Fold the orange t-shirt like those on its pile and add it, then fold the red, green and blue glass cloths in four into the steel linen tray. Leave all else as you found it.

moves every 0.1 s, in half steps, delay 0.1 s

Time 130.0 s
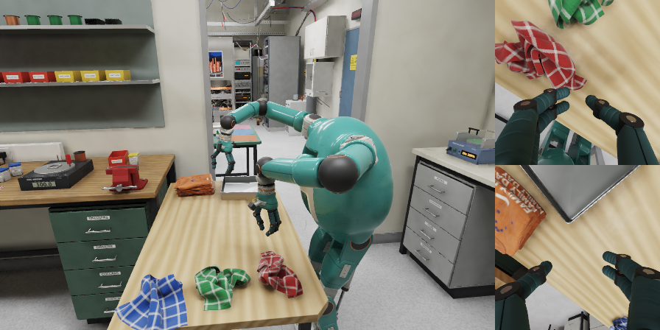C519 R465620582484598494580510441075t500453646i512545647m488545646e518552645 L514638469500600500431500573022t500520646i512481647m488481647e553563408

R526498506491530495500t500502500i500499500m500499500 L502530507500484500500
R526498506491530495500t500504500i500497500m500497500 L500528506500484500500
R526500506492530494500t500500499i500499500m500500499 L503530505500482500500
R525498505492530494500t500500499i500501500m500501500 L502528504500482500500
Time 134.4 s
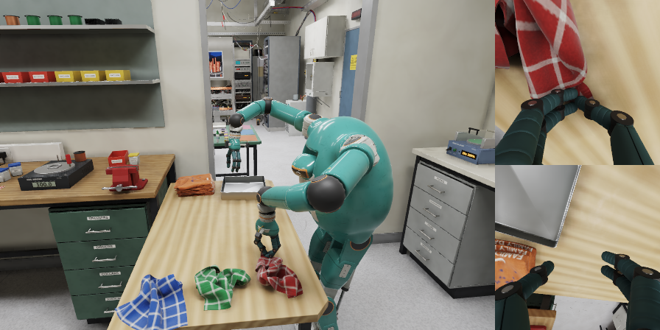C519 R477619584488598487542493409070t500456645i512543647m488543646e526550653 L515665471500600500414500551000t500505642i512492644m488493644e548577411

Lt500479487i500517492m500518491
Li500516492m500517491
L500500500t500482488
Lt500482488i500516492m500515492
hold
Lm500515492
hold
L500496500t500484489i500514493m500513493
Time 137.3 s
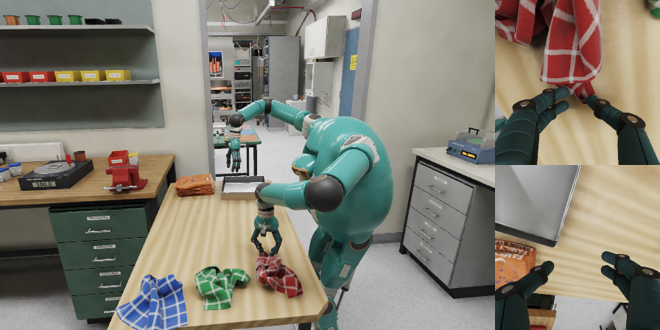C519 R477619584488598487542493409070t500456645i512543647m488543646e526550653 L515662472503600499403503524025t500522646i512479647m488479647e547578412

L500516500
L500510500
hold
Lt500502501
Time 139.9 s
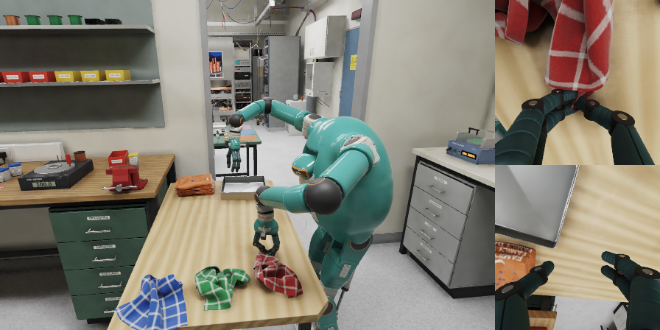C519 R477619584489598486539491408070t500456645i512543647m488543646e526551653 L515665473503600500403503524000t500505641i512493644m488494644e547579412

R496496499482522490500 L493460518508500506500e505474494
R496496499483522489500 L494460516509500505500m500518491
R494496498483522489500 L493458515509500505500
R494496498482522490500 L492454512512498505500
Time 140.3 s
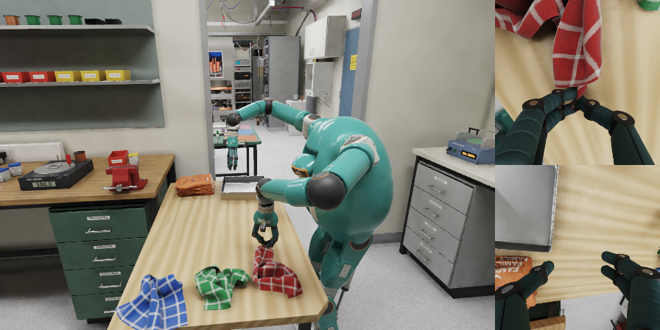C519 R476617584493597475523477405070t500456645i512543647m488543646e528552655 L513657476499600506403497524000t500505641i512493644m488494644e548575411

R494496498482520490500e509498508 L492450509512496505500
R497496497483520489500 L492446509512494505500
R495496496483522489500 L491444508513494503500
R494496498482522490500 L489440507515494505500
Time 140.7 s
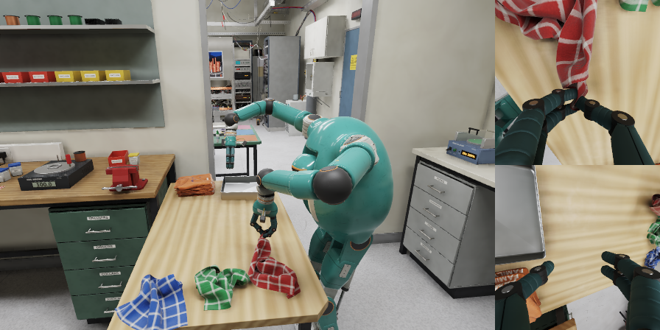C519 R475617583496593463506464407070t500456645i512543647m488543646e529552657 L512646479495599514403492521000t500505641i512493644m488495644e551570409

R496498499482520490500 L489438507513496506500
R497498497481522489500 L489436507512496505500
R498496496481522489500 L488434505512494505500e521466494
R497496497483522489500 L486434504512494505500
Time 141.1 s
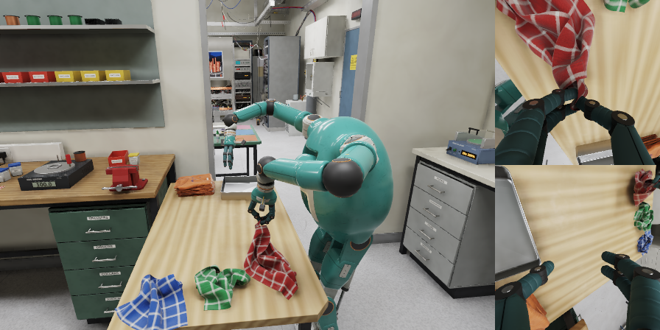C519 R474616582497588454490453412070t500456645i512543647m488543646e532554659 L510635480490597522402487517000t500505641i512493644m488495644e556564407

R495496496483520489500 L486432507512496505500
R497500495483520489500 L486434507513496503500
R498498496482522490500 L485434505513494506500
R498498496482522490500 L484434507513494506500
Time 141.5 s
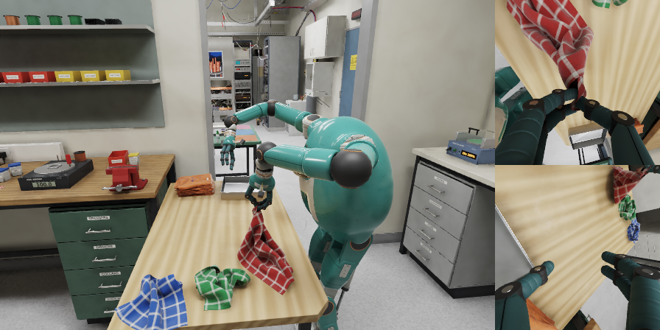C519 R474615581496582443472444422070t500456645i512543647m488543646e534555661 L507620482486594530402482512000t500505641i512493644m488495644e560558406

R498498496482520490500 L485436508512494505500
R498498496482522490500 L484436510515494505500
R498498496482520487500 L480436512515496505500
R498498496483514483500 L478436513513496506500
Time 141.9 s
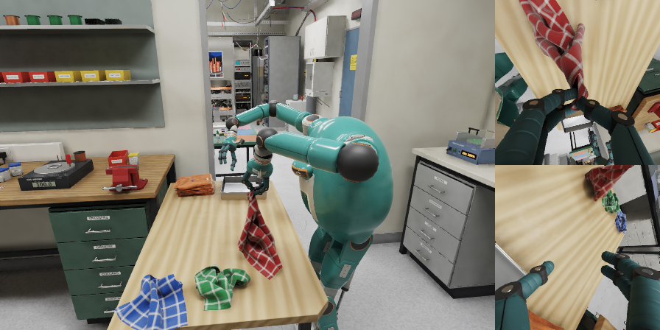C519 R473614580491574433454437437070t500456645i512543647m488543646e537556663 L503604484480590539403477504000t500505641i512493644m488495644e563554405

R497498495483508477500 L477436515513496506500e500484503
R495498493482506474500 L476434516515494507500e499484504
R495498493482504474500 L474436515515494507500t500479488e494486508
R497500495482504474500 L474434518515496507500
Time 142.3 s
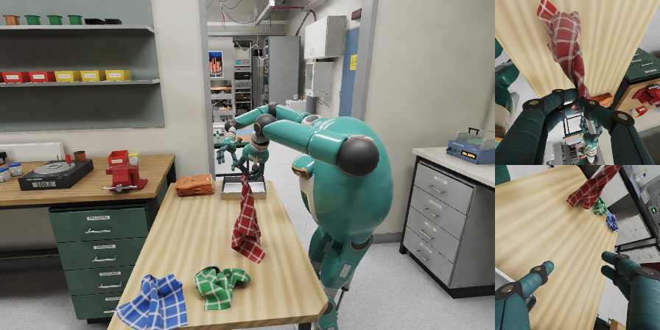C519 R473614578495567426441438448070t500456645i512543647m488543646e536559663 L499592487476585547404473500000t500505641i512493644m488495644e563551406

R498500493482506474500 L473436516513496506500t500479487i500519490
R498500493482506474500 L472436518515494505500i500520490m500519490
R498498493482504474500e488534495 L473440519515494505500
R497500495482504474500 L473440519515496507500
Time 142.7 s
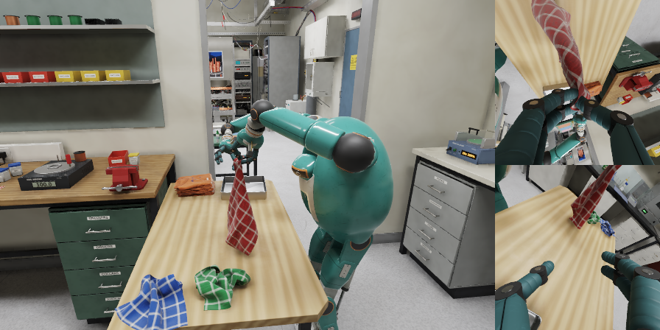C519 R472613577504555417426445460070t500456645i512543647m488543646e533564662 L492576491469578555405468492000t500504641i512493644m488495644e560549408

R498500493482506474500e493542496 L474442518515496507500
R498500493482506474500 L476442516515494507500
R498500493482506474500e495544496 L477444517515494507500
R497500492482504474500e494548495 L476448516513496506500
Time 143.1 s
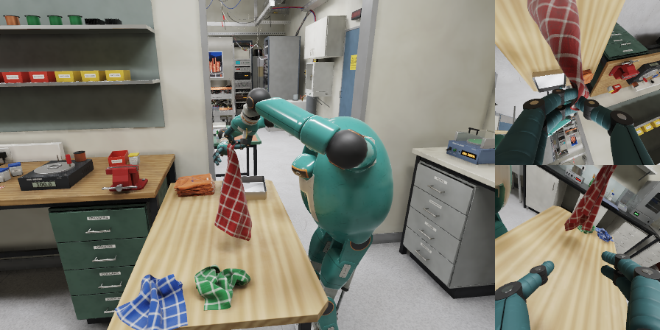C519 R472612575510542410415456470070t500456645i512543647m488543646e531572661 L486563495463570562408465485000t500504641i512493645m488495644e557548410

R499502492482504474500e497548495 L476450516513498503500
R499500492482506474500 L479450516513498503500
R499498492482506474500e502542494 L481450516513498506500
R499502492482504474500 L481454516513498506500
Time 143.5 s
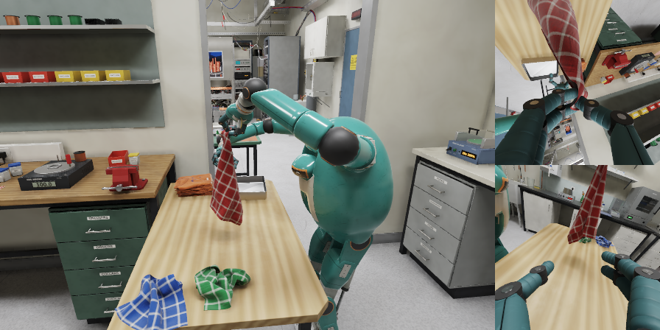C519 R472612573513528405407470478070t500456645i512543647m488543646e530581660 L481551499460562567409464479000t500504641i512493645m488495644e553546412

R501504490482504474500 L479454516513496503500
R499500489482506474500 L479456516513496503500
R499502489482506474500 L480458517515498505500
R501502490482506474500 L481458516513498506500
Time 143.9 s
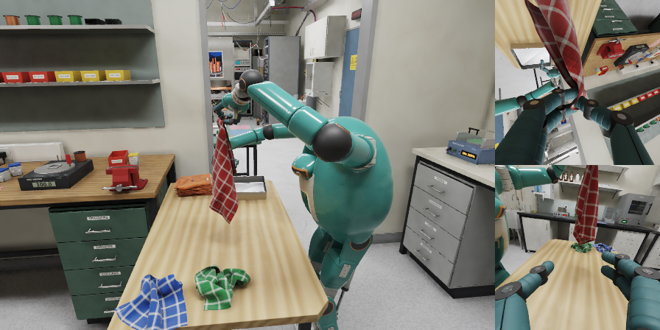C519 R472612571514515402403484484070t500456645i512543647m488543646e531591658 L478543502457555571411463475000t500504641i512493645m488495644e550545415

R501502493483504477500 L483462514512498505500
R501500496489502485500 L489476509
R500500497497502495500
hold
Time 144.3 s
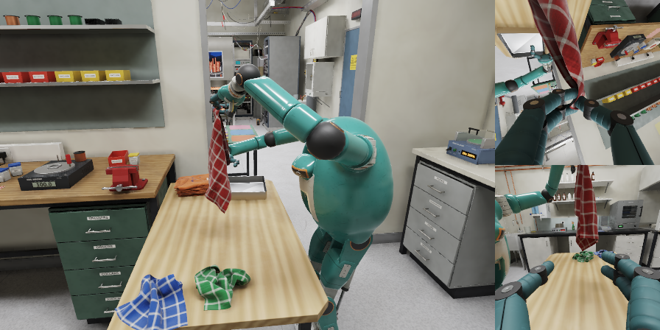C519 R472612569512500401401500488070t500456645i512543647m488543646e532600656 L474534505455547575412463470000t500504641i512493645m488495644e547544417

hold
hold
E496496
E478476
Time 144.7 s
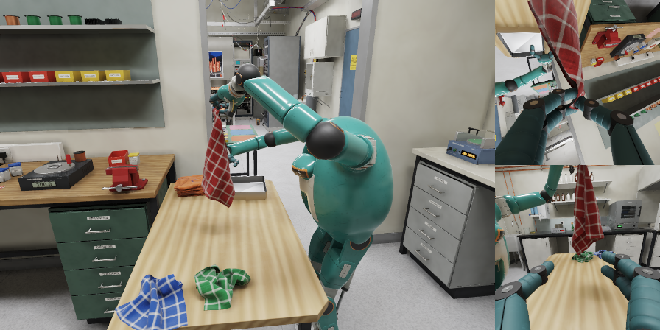C519 R471612569511500401401500489070t500456645i512543647m488543646e533600656 L474534505454547575412463470000t500504641i512493645m488495644e547544417

E451445
E425416
E412402
E420411
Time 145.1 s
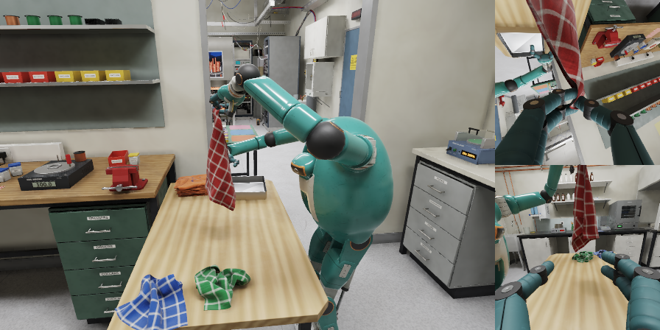C519 R471612569511500401401500489070t500456645i512543647m488543646e533600656 L474534505454547575412463470000t500504641i512493645m488495644e547544417

E446439
hold
hold
hold
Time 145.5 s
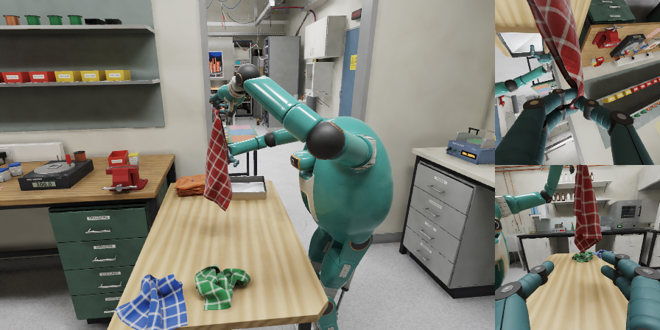C519 R471612569511500401401500489070t500456645i512543647m488543646e533600656 L474534505454547575412463470000t500504641i512493645m488495644e547544417

hold
hold
hold
hold
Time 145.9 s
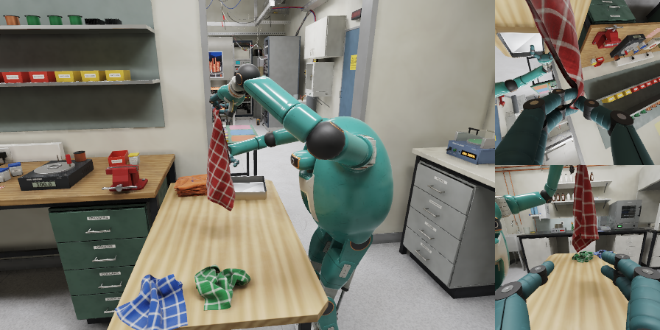C519 R471612569511500401401500489070t500456645i512543647m488543646e533600656 L474534505454547575412463470000t500504641i512493645m488495644e547544417

hold
hold
hold
hold
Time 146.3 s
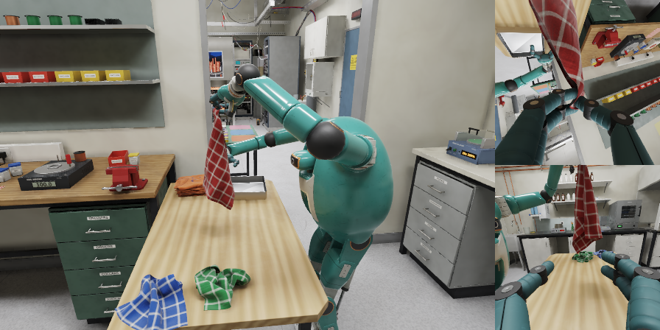C519 R471612569511500401401500489070t500456645i512543647m488543646e533600656 L474534505454547575412463470000t500504641i512493645m488495644e547544417

hold
hold
hold
hold
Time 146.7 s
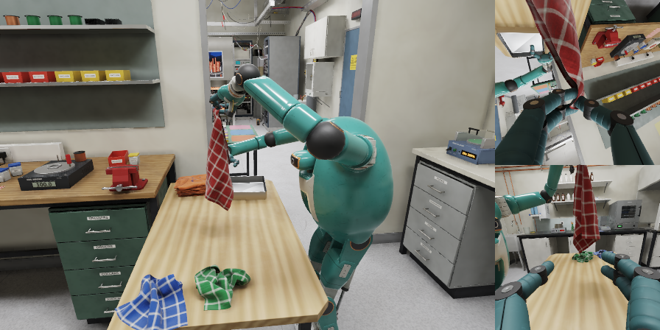C519 R471612569511500401401500489070t500456645i512543647m488543646e533600656 L474534505454547575412463470000t500504641i512493645m488495644e547544417

hold
hold
hold
hold
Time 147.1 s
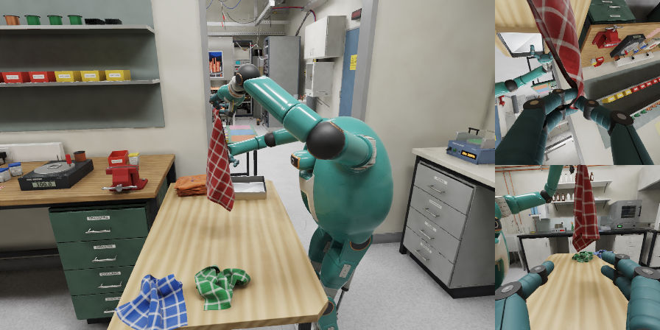C519 R471612569511500401401500489070t500456645i512543647m488543646e533600656 L474534505454547575412463470000t500504641i512493645m488495644e547544417

hold
hold
hold
hold
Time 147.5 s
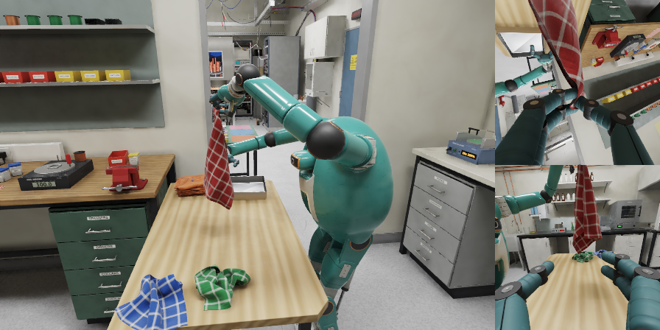C519 R471612569511500401401500489070t500456645i512543647m488543646e533600656 L474534505454547575412463470000t500504641i512493645m488495644e547544417

hold
hold
hold
hold
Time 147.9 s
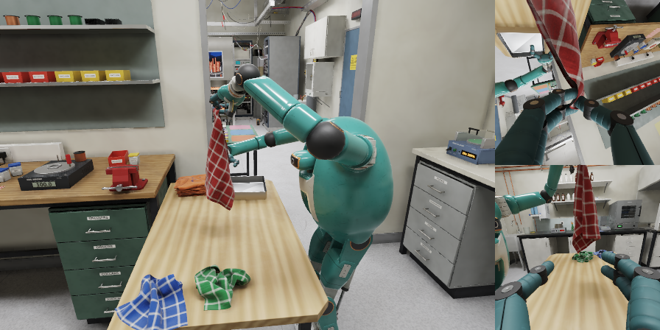C519 R471612569511500401401500489070t500456645i512543647m488543646e533600656 L474534505454547575412463470000t500504641i512493645m488495644e547544417

hold
hold
hold
hold
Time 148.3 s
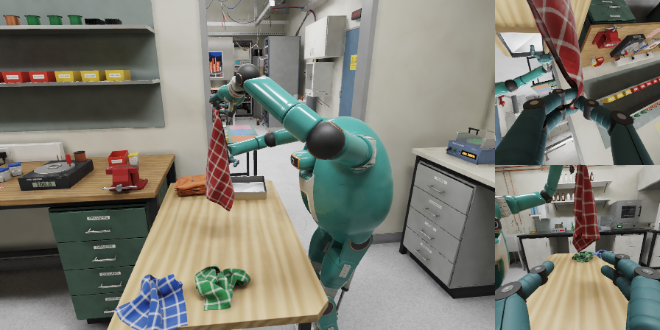C519 R471612569511500401401500489070t500456645i512543647m488543646e533600656 L474534505454547575412463470000t500504641i512493645m488495644e547544417

hold
hold
hold
hold
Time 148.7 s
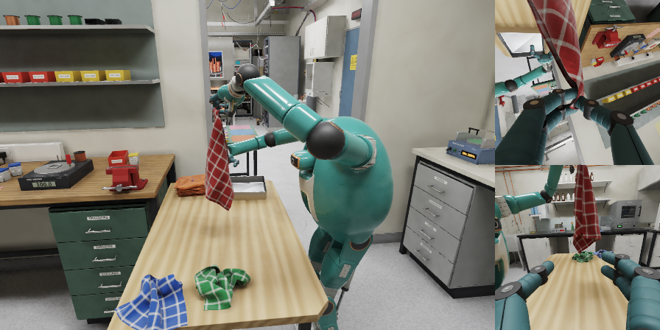C519 R471612569511500401401500489070t500456645i512543647m488543646e533600656 L474534505454547575412463470000t500504641i512493645m488495644e547544417

hold
hold
hold
hold
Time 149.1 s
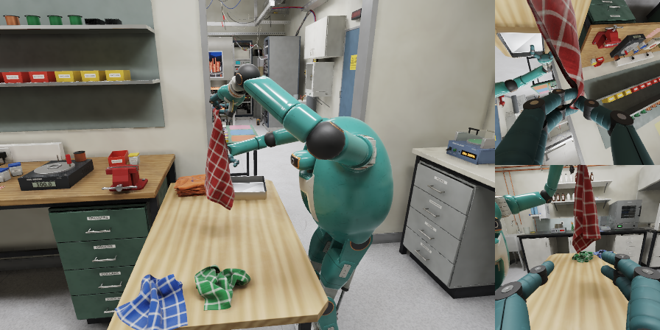C519 R471612569511500401401500489070t500456645i512543647m488543646e533600656 L474534505454547575412463470000t500504641i512493645m488495644e547544417

hold
R501500496t500501500i500499500m500499500e502510499 L501500502502494501500
R502500494500502500500t500505500i500496500m500496500e505516497 L503498505502490501500
R503500490t500503500i500498500m500498500e507516498 L503498505500486500500
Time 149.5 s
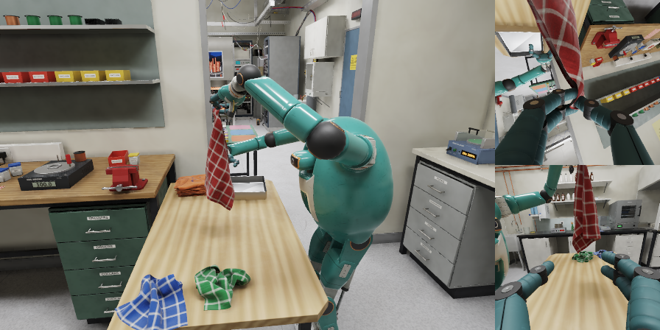C519 R471612569511500401401500489069t500457645i512543647m488543646e533601656 L474534506452547575413463468000t500504641i512493645m488495644e547544417

R503496490500502500500t500508500i500494500m500493500e507512498 L504494507500482500500
R503502488500504500500t500502500i500498500m500498500e506514500 L504498509500480500500
R504500486t500507499i500494499m500494499e508512500 L506496510500478500500
R504500485500504500500t500498500i500499500m500500501e507514498 L504498509498476499500
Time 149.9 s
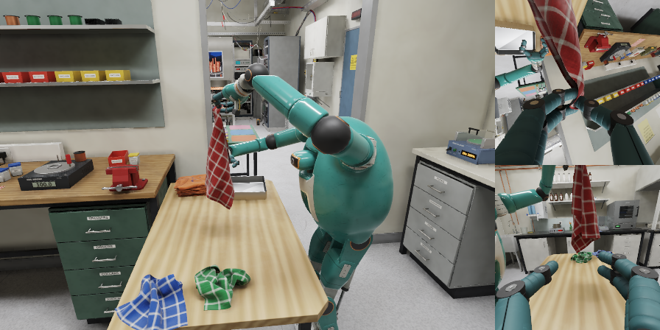C519 R472612566508500400400500492059t500463645i512539647m488538646e534604656 L474533507443546568418463456000t500504641i512493645m488495644e550541417

R504496485500504500500t500499500i500499500m500499500e509514498 L505494512500474500500
R506500485500504500500e509514498 L505498514500474500500
R504500485500506500500t500501500e507514498 L505500514498472499500
R505498483t500504500i500497500m500497500e507514498 L505496514498472499500
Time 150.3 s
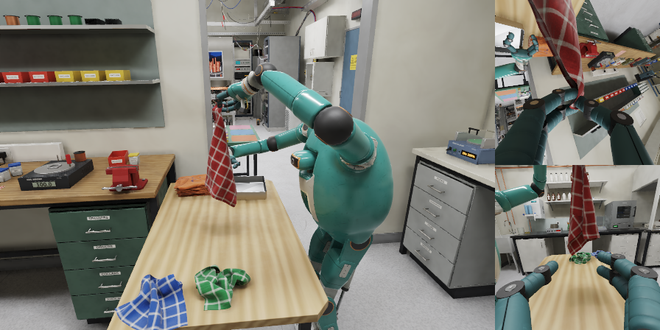C519 R473611563505500400400500495057t500463645i512537646m488536646e536607655 L475533509431547555428462442000t500504641i512493645m488495644e551535418

R505500481500504500500t500502500m500498500e507516496 L505496514501470498500
R505500481500506500500t500504500i500496500m500496500e507516496 L505496514501468498500
R505498483500506500500t500501500i500498500m500498500e507514498 L505494514500468500500
R505500483500506500500t500504500i500498500m500498500e505516495 L505496514500468500500
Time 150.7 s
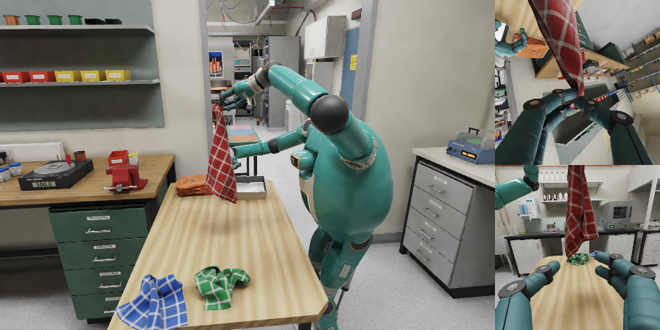C519 R474611559501500400400500499051t500466645i512534646m488534646e537610655 L475531511421547538443463427000t500504641i512493645m488495644e550529424

R505500481t500501500i500500501m500500501e505516495 L505496514500468500500
R505498481500506500500t500504500i500497500m500497500e505514495 L504494516500470500500
R505500481t500501500i500499500m500499500e506514493 L504498516500470500500
R505498483500506500500t500504499i500497499m500497499e506514493 L505496514500470500500t500479487
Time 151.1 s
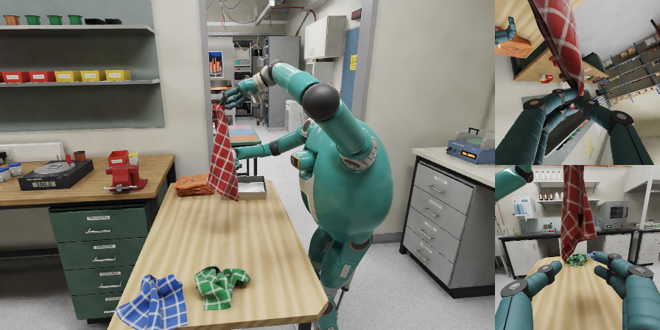C519 R475611555497500400400500503046t500469645i512532647m488532647e538613654 L476531514414547519461463416000t500504641i512493645m488495644e546522432

R505498483t500501500i500499500m500499500e506512493 L505496514500470500500
R504502485500504500500t500503500i500497500m500497500 L501500513500472500500
R502498484500504500500t500500501 L503496513500474500500
R504500485500504500500t500503500i500497500m500497500 L501498511500476500500
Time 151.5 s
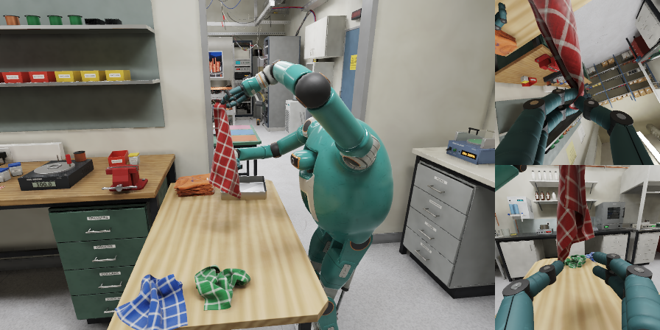C519 R475611552495500400400500505043t500471645i512531647m488530646e539616652 L477530516412547503477463410000t500503641i512493645m488495644e543516443

R504500486500504500500t500501500 L502498509500478500500
R504500486500504500500t500504499i500498500m500498500 L502496509500478500500
R503500488500504500500t500501500i500499500m500500501 L502498509498480499500i500521489
R503500490t500503500i500497500m500498500 L502498509500484500500
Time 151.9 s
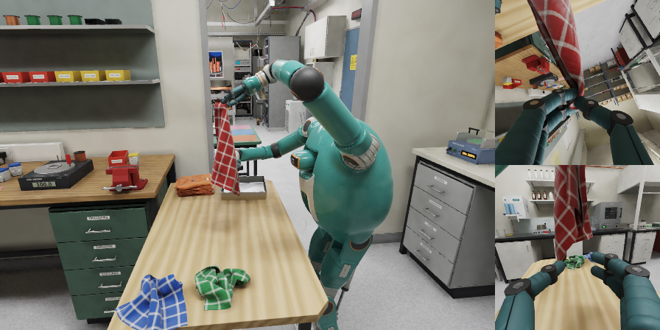C519 R476611548492500400400500508037t500474645i512528647m488527646e540616652 L477529518413547486495463407000t500503641i512493645m488495644e541512452

R502500492500502500500t500499500i500499500m500499500 L500498506500488500500
Ri500499500
L500500500500498500500
hold
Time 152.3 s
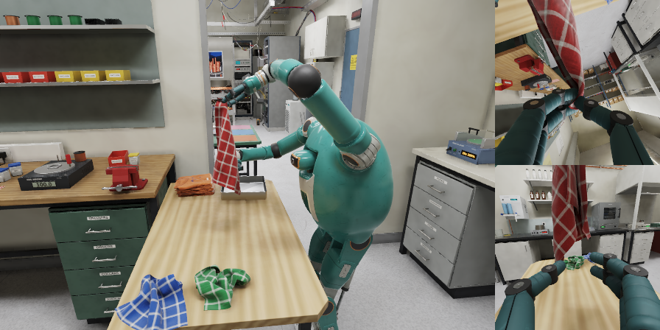C519 R476611547490500400400500510036t500473645i512526646m488527647e540617652 L477529519414547480501463407000t500503641i512493645m488495644e540511458

hold
hold
hold
hold
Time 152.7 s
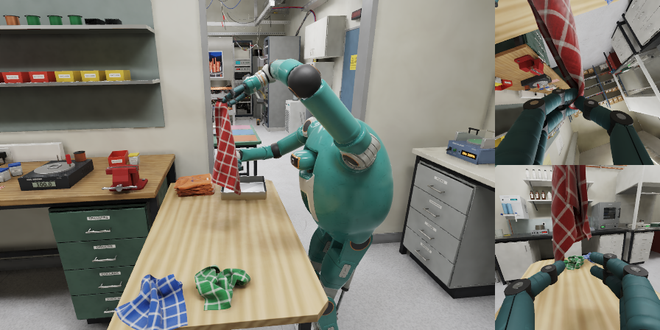C519 R476611547490500400400500510036t500473645i512526646m488527647e540617652 L477529519414547480501463407000t500503641i512493645m488495644e540511458

hold
hold
hold
hold
hold
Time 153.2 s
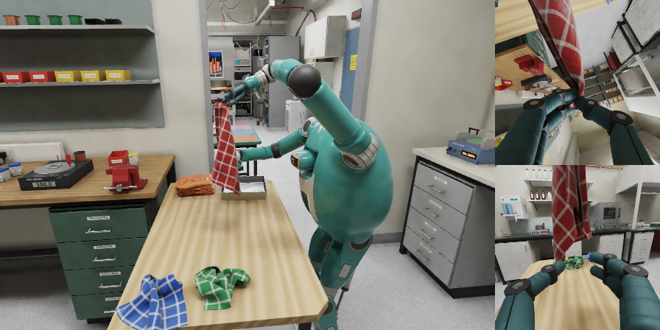C519 R476611547490500400400500510036t500473645i512526646m488527647e540617652 L477529519414547480501463407000t500503641i512493645m488495644e540511458

hold
hold
hold
hold
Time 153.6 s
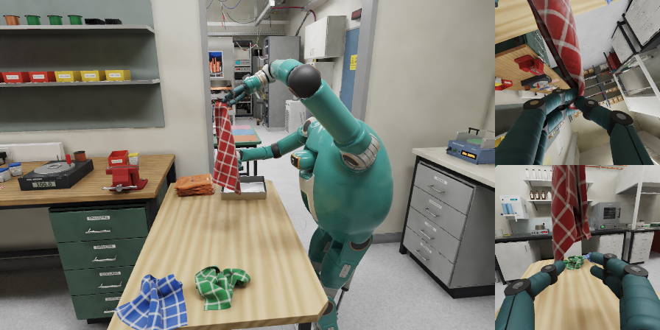C519 R476611547490500400400500510036t500473645i512526646m488527647e540617652 L477529519414547480501463407000t500503641i512493645m488495644e540511458

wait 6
R492496490500496500500m500499500
R485492479500492500500
R479490472500488500500t500503499i500497499m500497499
R474488466500486500500t500501500i500499500m500499500
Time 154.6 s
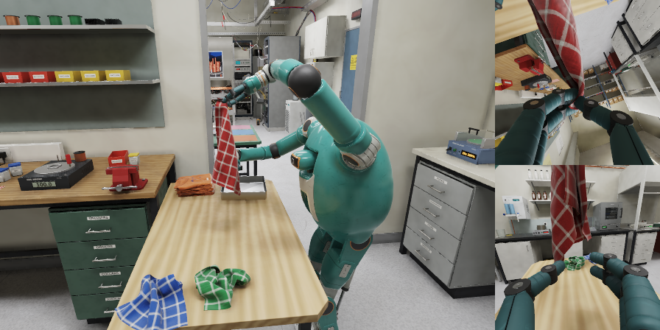C519 R475610546492500400400500508036t500473645i512526646m488526647e537616650 L478529519414547480501463407000t500503641i512493645m488495644e540511458

R469486461500484500500t500502500i500498500m500497500
R469486461500484500500t500500501i500500501m500500501
R471486461500484500500t500502500i500498500m500498500
R472488464500486500500t500499500i500499500m500499500
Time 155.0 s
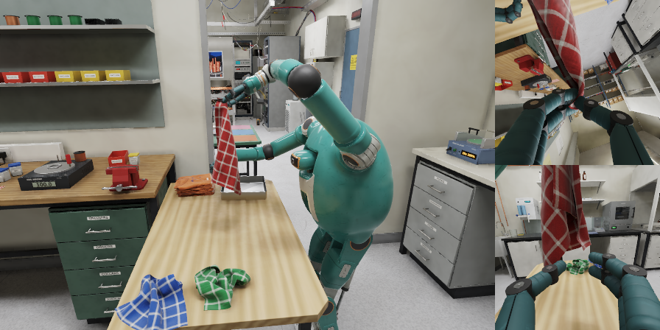C519 R469607537505500400400500495032t500475645i512524646m488524647e526615639 L477529519414547480501463407000t500503641i512493645m488495644e540511458

R475490469500488500500t500500501m500500499
R481492476502490501500m500501500
R489494487m500501500
Rt500500499
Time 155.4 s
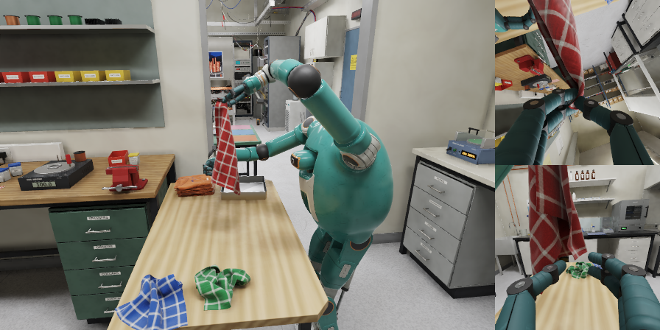C519 R464605530514500401401500486032t500475646i512524647m488524646e518612629 L477529519414547480501463407000t500503641i512493645m488495644e540511458

R500502500t500500499
hold
R501500498
R502498492
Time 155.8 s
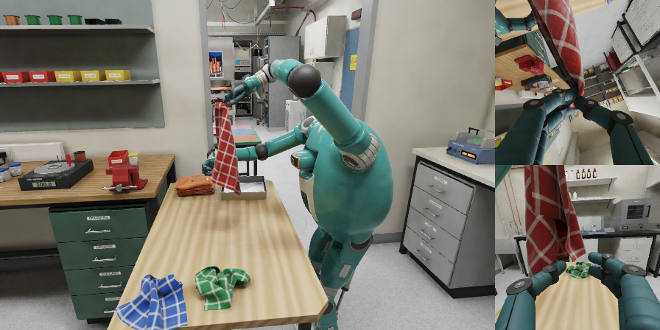C519 R464605530515500401401500485032t500475645i512524646m488524646e517612628 L477529519414547480501463407000t500503641i512493645m488495644e540511458

R504496485500502500500
R508496477t500503499i500497499m500497499e498498499
R509494473498502499500t500501500i500499500m500499500 Le506494502
R508494471500504500500t500503500i500497500m500497500
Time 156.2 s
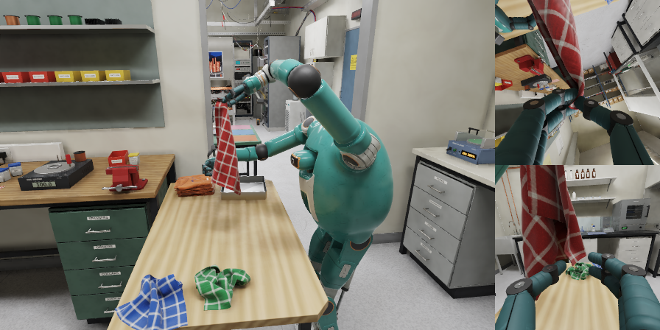C519 R465604527514500401401500486031t500476645i512523646m488523646e517612628 L477529519414547480501463407000t500503641i512493645m488495644e540511458

R510494471t500500501i500500501m500499501
R509496475500502500500t500503500i500498500m500498500
R505496481t500503500i500498500m500497500
R503498488500502500500t500504499i500496499m500496499
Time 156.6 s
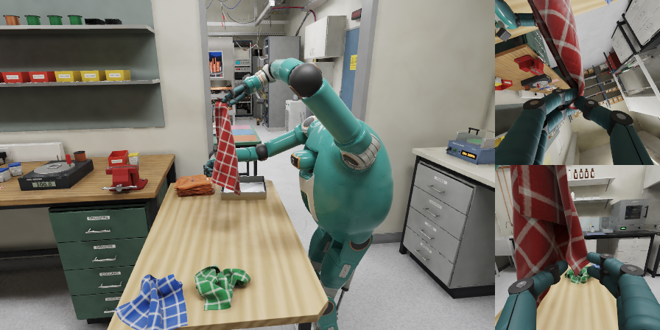C519 R466603522512500401401500488028t500477645i512522647m488522647e516612626 L477529519414547480501463407000t500503641i512493645m488495644e541510458

Rt500501500i500498500m500498500
Rt500505499i500496499m500496499
Rt500499501i500500501m500500501
Rt500501500i500499500m500499500
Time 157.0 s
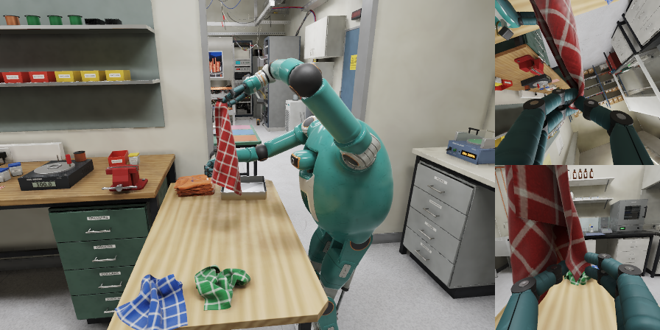C519 R467603520511500401401500489018t500482645i512518646m488517646e516612626 L477529519414547480501463407000t500503641i512493645m488495644e541510458

Rt500507497i500494498m500494498
Rt500503499i500497499m500497499
Rt500508497i500494498m500494498
Rt500510497i500492498m500492498
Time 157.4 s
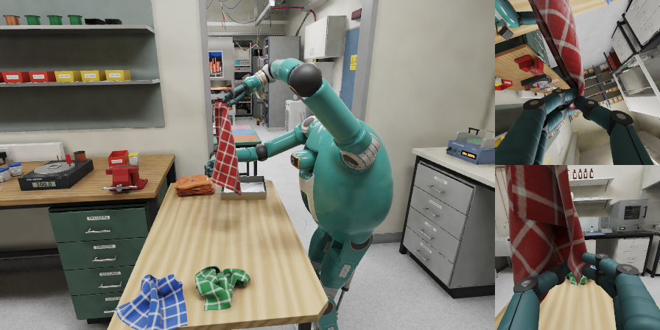C519 R467603520511500401401500489011t500486643i512514645m488514645e516612626 L477529519414547480501463407000t500503641i512493645m488495644e541510458

Rt500509497
Rt500512495i500489496m500489496
Rt500511495i500490496m500490496
Rt500517490i500485493m500485493
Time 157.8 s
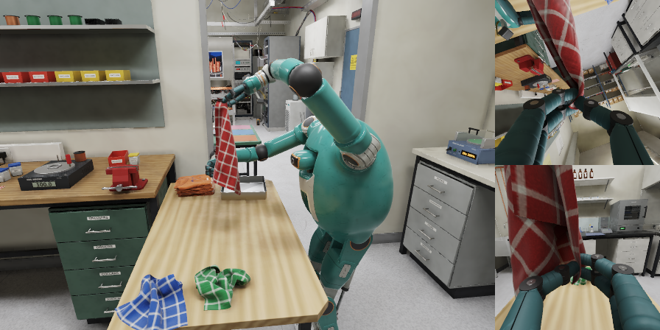C519 R467603520511500401401500489000t500495641i512507643m488507643e516612626 L477529519414547480501463407000t500503641i512493645m488495644e541510458

Rt500519489i500483492m500483492
Rt500519489
Ri500483492m500484492
Rt500519489
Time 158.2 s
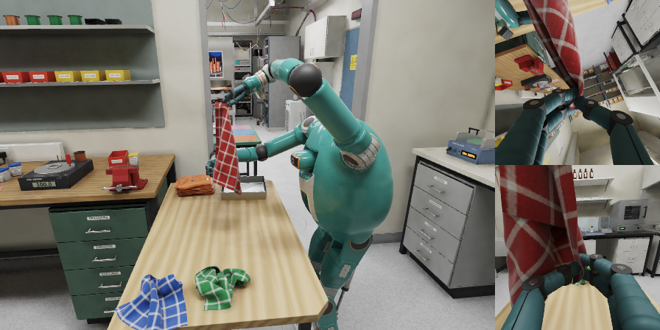C519 R467603520511500401401500489000t500497640i512506643m488505643e516612626 L477529519414547480501463407000t500503641i512493645m488495644e541510458

Rt500519488i500482491m500483491
hold
hold
hold
